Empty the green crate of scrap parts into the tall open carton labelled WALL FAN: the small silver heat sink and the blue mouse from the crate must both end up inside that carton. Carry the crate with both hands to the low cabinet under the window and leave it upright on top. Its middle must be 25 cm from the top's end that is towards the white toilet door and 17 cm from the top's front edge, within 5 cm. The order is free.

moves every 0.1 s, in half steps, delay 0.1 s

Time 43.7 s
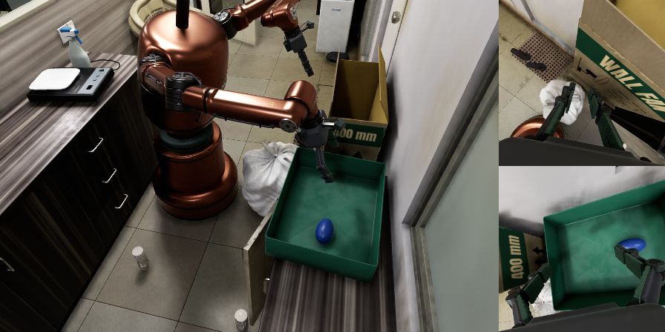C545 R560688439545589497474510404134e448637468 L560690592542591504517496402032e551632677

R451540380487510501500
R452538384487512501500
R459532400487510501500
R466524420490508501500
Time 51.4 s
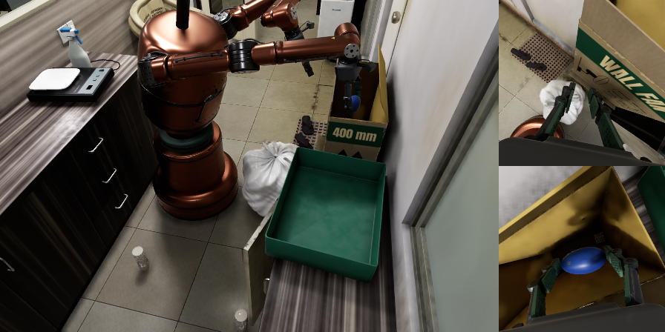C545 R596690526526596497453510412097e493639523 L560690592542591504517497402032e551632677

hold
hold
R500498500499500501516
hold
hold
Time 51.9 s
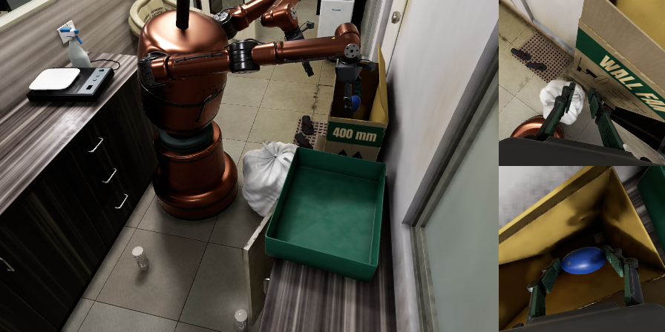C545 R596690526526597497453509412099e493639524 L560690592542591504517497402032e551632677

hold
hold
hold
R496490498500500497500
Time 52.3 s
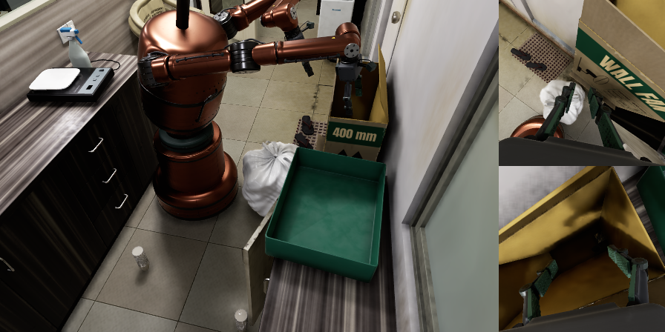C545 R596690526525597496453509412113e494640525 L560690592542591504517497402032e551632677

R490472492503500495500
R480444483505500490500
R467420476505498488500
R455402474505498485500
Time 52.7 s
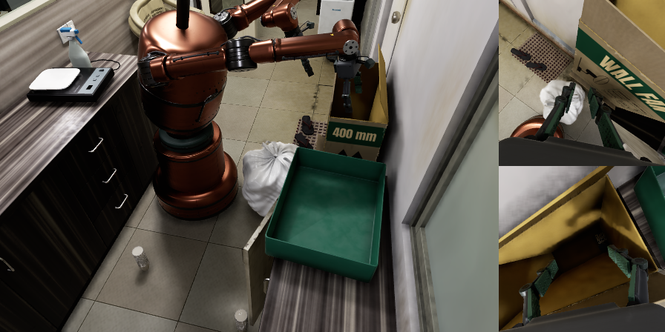C545 R595684525529596498454512412113e490635519 L560690592542591504517496402032e551632677

R446394473505498485500
R439394480505498488500
R434400484503498492500
R437414487
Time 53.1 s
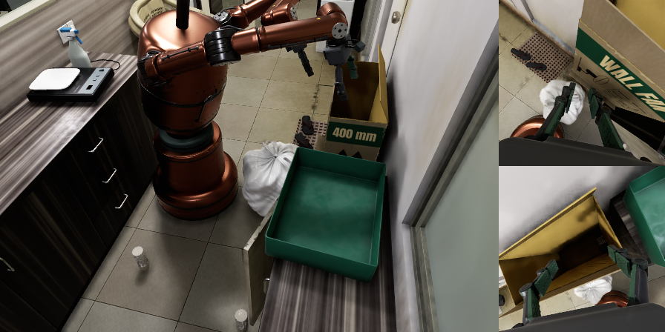C545 R585666520538593500456518412113e477620504 L560690592542591504517496402032e551632677

R447432492501500499500
R461458495e465470485
R480480499e483482496
hold
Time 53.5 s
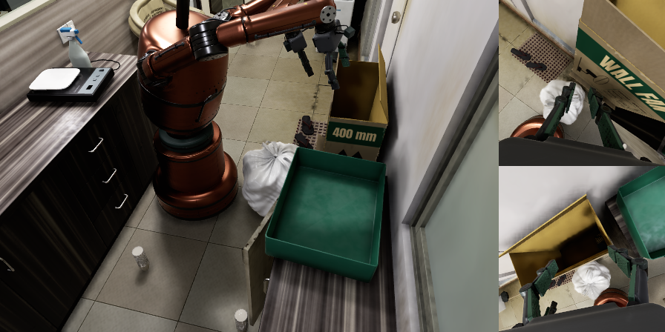C545 R576655519540592501457520412113e468612498 L560690592542591504517497402032e551632677

hold
hold
hold
hold
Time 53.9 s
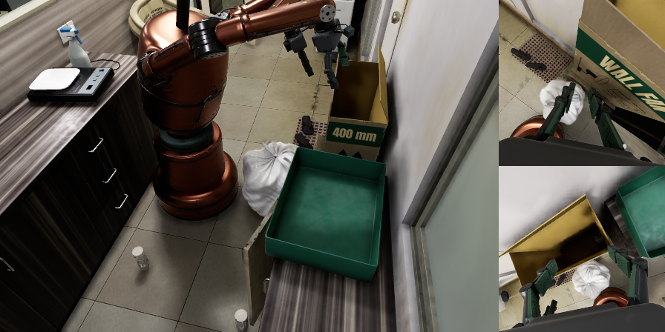C545 R576654519539592501457520412113e467611498 L560690592542591504517496402032e551632677

hold
hold
hold
hold
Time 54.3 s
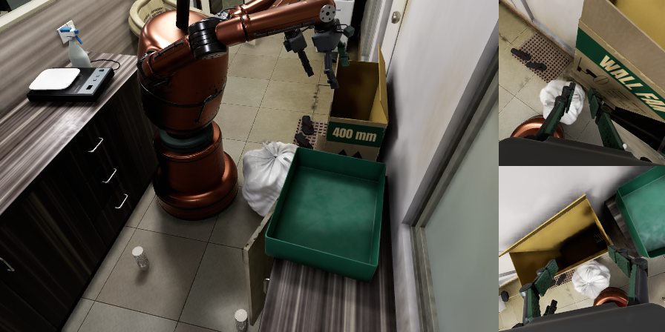C545 R576655519539592501457519412113e467611498 L560690592542591504517497402032e551632677

hold
hold
hold
hold
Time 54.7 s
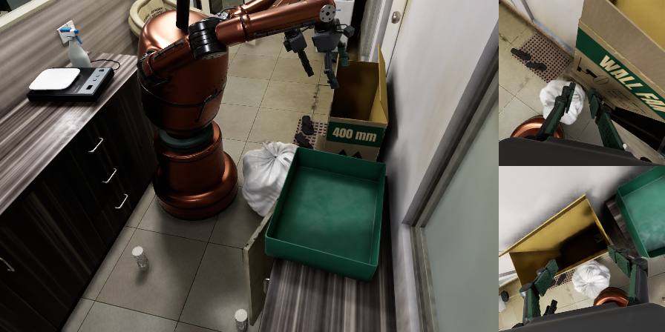C545 R576655519539592501457519412113e467611498 L560690592542591504517497402032e551632677

done
